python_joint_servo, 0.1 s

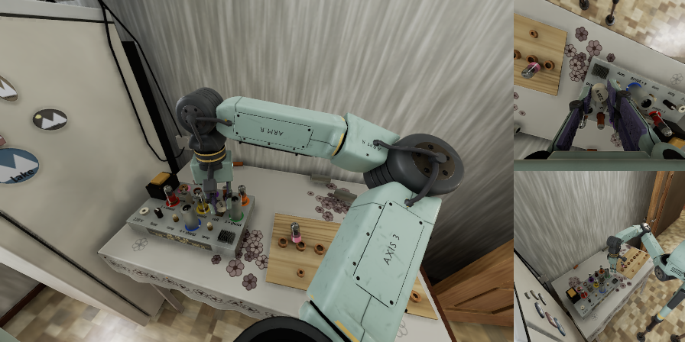R joints 28 112 -65 121 -57 99 -106, 494 226 216, -1 -1 -100, -44 90 -1, 25. Torso joints 574. Base. Head 20 38. Camera 237 30 566, 74 27 -62, 34 -94 0
arm.servo_j([0.487, 1.963, -1.136, 2.111, -0.999, 1.721, -1.847])
arm.gripper.move(0.025)
torso.move(0.574)
base.move(0.000, 0.000, 0.000)
head.move(0.350, 0.663)

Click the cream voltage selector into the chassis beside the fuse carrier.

arm.servo_j([0.321, 1.977, -1.202, 2.015, -1.037, 1.704, -1.880])
arm.gripper.move(0.016)
